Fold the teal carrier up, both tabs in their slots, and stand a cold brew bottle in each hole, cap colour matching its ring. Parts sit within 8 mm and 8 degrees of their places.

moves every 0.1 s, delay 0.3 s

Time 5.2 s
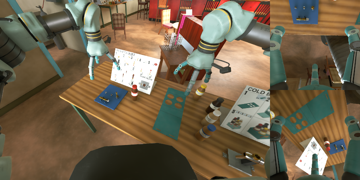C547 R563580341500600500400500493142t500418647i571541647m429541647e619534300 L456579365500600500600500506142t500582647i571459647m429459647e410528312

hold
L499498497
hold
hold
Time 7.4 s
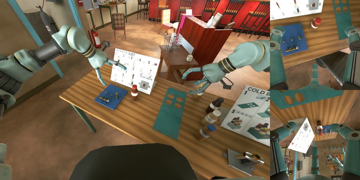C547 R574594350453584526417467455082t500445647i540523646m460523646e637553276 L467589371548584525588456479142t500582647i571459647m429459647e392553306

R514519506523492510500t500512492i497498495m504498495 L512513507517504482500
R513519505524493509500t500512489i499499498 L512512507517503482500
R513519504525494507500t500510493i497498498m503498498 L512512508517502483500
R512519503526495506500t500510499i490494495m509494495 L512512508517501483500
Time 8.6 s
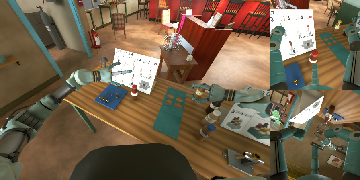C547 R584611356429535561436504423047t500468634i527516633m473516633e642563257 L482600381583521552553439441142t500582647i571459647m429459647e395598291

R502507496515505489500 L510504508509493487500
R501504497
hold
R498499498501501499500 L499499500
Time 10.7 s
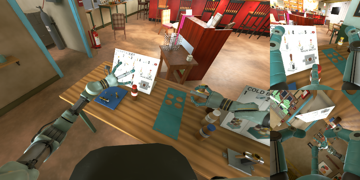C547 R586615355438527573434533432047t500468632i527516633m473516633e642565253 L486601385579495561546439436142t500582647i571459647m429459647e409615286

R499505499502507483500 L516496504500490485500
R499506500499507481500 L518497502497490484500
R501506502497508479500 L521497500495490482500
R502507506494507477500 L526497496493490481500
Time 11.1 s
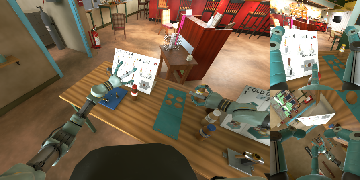C547 R586616356447530579435546439047t500468632i527516633m473516633e642567251 L490601387573483567543436437142t500582647i571459647m429459647e419622284

R503509509491506477500 L530499493491490480500
R503512511488505477500e491517524 L534502489490491480500
R503515511486503478500e490515530 L538506486488493481500
R503517511484501479500e488516534 L542512483485494482500
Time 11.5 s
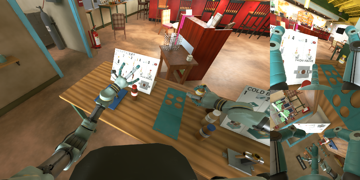C547 R587620358462544581443559442047t500468632i527516633m473516633e640579249 L498600388560473576535424445142t500582647i571459647m429459647e435629280

R503519512483499480500 L545519481483495485500
R503521512481496481500 L547528481480496489500
R503523512480495482500 L547534482478498494500
R504524511479493484500 L545538485477500499500
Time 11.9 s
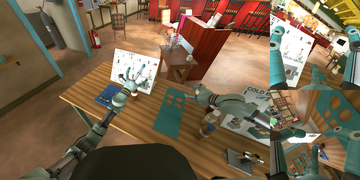C547 R588625361476561576454562436047t500468632i527516633m473516633e637583255 L508602386549472583524413457142t500582647i571459647m429459647e441630278

R504525511479492485500 L541541488476501503500
R503525511479491487500 L536541491477503506500
R503526511478490488500 L532541493477505508500
R503526511478490489500 L528540496478507509500
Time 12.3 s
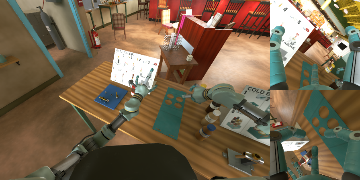C547 R590634365488580558471553420047t500468632i527516633m473516633e630588271 L524613380544490589516403481142t500582647i571459647m429459647e448629280

R503527511478489490500 L526539497479508510500
R503528510478488492500 L524539499479509510500
R504528510478488493500 L523538499480510511500
R504528510477488494500 L521537500480511511500
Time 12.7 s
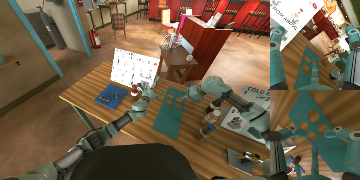C547 R592644368494593537486535408047t500468632i527516633m473516633e622590284 L535627379548515586523403504142t500582647i571459647m429459647e450624287

R504528509478488495500 L520536501481512510500
R502520506483490496500 L513526501485509507500
R500511502490494498500 L506515501
hold
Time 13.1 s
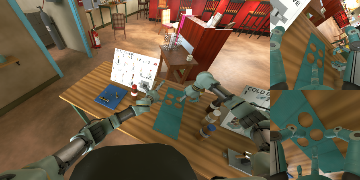C547 R594652371497599516498515401047t500468632i527516633m473516633e614591293 L542639378553535577534408519142t500582647i571459647m429459647e451618294

hold
R499498498
hold
hold
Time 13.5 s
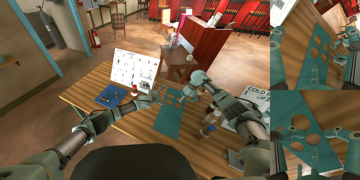C547 R595658372499600500507500400047t500468632i527516633m473516633e605591301 L545647378556548568541413528142t500582647i571459647m429459647e453610300

hold
hold
hold
R499497499
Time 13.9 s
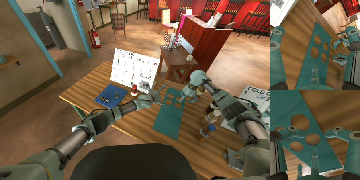C547 R594658372500600500507500400047t500468632i527516633m473516633e604591302 L546647379556548567541413528142t500582647i571459647m429459647e453610301

hold
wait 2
R499512499 L499508499500501501500
R499525498500500499500 L499518499
R499532498 L499523499
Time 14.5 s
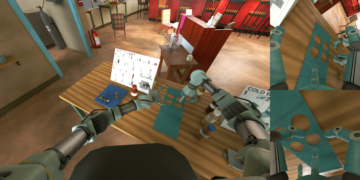C547 R595658373500600500507500400047t500468632i527516633m473516633e604591302 L546647378556548567541413528142t500582647i571459647m429459647e453610301

R499529498 L498522499
R499523498 L498518499
R499517498 L498514498
R499510498 L499509498
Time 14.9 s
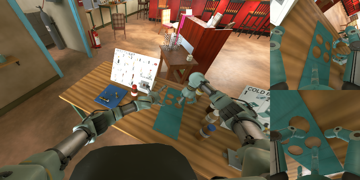C547 R595664373500600500507500400047t500468632i527516633m473516633e602593303 L546651379556549567542414528142t500582647i571459647m429459647e454611300

hold
hold
Lm499495499
L500502500m499493498
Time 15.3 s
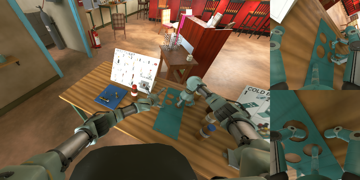C547 R595670373500600500507500400047t500468632i528516632m473516632e599596304 L546656379557549566542413528142t500582647i571459647m429462647e456612299

Ri499500501
Rt500503501i496498501m503499501 Lm498492498
R499501498t500511501i490494501m510495501 Lm498491498
R499500498t500504501i496498501m504498501 Lm498490498
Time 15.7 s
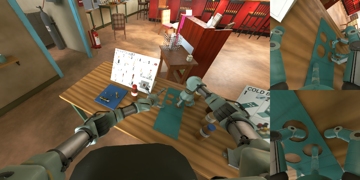C547 R595671373501600500507500400047t500469632i528516632m473515632e599596304 L546657379557549566542414528142t500582647i571459647m430464648e457611300

Rt500505500i496498500m504498500 Lm497489497
R500500498t500503500i496498500m504497500
Lm497489497
Rt500503500i499499500 Lm497488496
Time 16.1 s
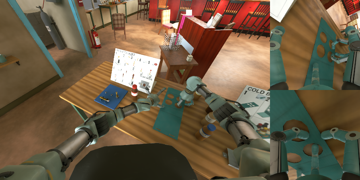C547 R595670373500600500507500400033t500475633i521512632m479512632e599596304 L546656379557549566541413528142t500582647i571459647m430463648e457611300

Rt500499500m501500500 Lm496488496
Rt500504497i493496496m507496496 Lm496488496
Rt500509494i486492491m513492491 Lm496487495
R500499498t500513492i482490487m517490487 Lm495487495
R500496498502500499500i482490488
R500493497505500497500 Lm495487495
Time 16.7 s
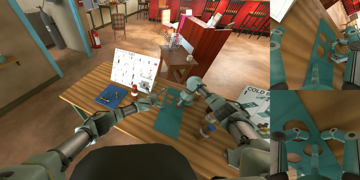C547 R595670373500600500507500400029t500477632i520511632m481511632e599596304 L546656379557549566541413528142t500582647i571459647m430461648e457611300

R500489497511500494500t500511493i484491490m516491489 Lm495486495
R499486496515500492500t500509494i487492492m514493491 Lm495486494
R498483495519500491500t500509495i488493493m513493492
R497482493522500490500t500510494i486492491m514492490 Lm495486494
R496481492523500489500t500512493i484491490m516491489 Lm494486494
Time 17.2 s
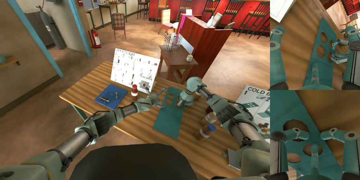C547 R595669373503600505507505400029t500477633i520511632m481510632e602597301 L546656379558549566541413529142t500582647i571459647m430461647e456611300

R495482491524500489500t500513491i483490488m518491487 Lm494485494
R494482491524500489500t500512492i485492490m516492489
R494483490525500489500t500509494i488493493m513494492
R493483489525499488500t500511493i486492492m515493491
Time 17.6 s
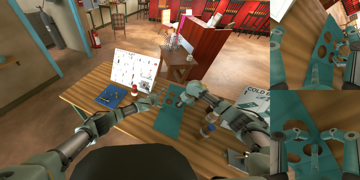C547 R595665372514596526509525404029t500477633i519511632m481510632e612598291 L546656379558549566541413528142t500582647i571459647m430460647e456611300

R492484488525499488500t500512492i484492490m516492489 Lm494485494
R492485487524499488500t500513491i483491489m518491488
R492487486524500489500
R491488486524500489500 Lm494485494
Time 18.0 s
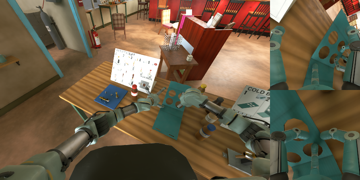C547 R593659370527581552514550415029t500477633i520511632m481510632e618601281 L546656379558548566541413529142t500582647i571459647m429460647e456611300

R491489485525500489500 Lm494484494
R491490485525499488500
R491492484525499488500
R490493484525499488500
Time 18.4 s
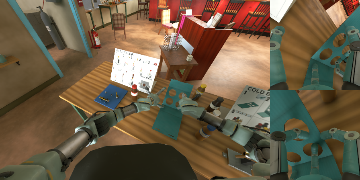C547 R592655366536561571522568430029t500477633i520511632m481510632e618606274 L546656379558549566541413529142t500582647i571459647m429460647e456611300

R490494484525499488500
R490496483524499488500 Lm495484492
R491497485522499489500
R495498493510500495500
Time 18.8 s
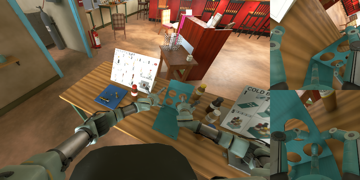C547 R590652362542536584531581450029t500477633i520511632m482510632e615613267 L546656379558549566540413529142t500582647i571459647m429460648e456611300

R500498502496500502500
R503499510485500507500
R505500514479500510500t500510493i486493492m513493491
R506501515477500511500t500504498i495497498m505498498
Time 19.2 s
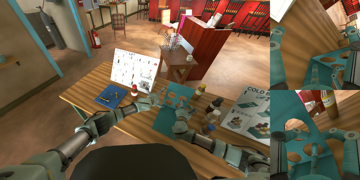C547 R588651359544515589539586466028t500477633i520511632m482510633e612617264 L546656379558549566540413529142t500582647i571459647m429459646e456611300

R506503514476499512500t500499500i501500500m499500500
R505502513476499512500t500497500i502501500m498501500
R504501510477500513500t500496500i503502500m496502500
R501492506480503515500t500492500i506504500m493505500
